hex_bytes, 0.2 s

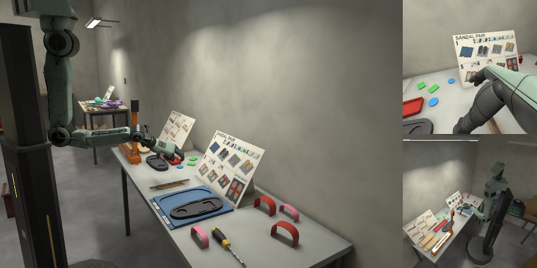R -170 503 1368, 7 80 60, 99 0 -11, 115, tips 20 -11 148, 31 124 150, 8 124 149, -13 48 79. Base. Camera 644, 0 26 97, 100 -1 0

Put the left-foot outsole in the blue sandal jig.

9296EA9AE91C7FF671000800800800800800800800800800800800800800800800
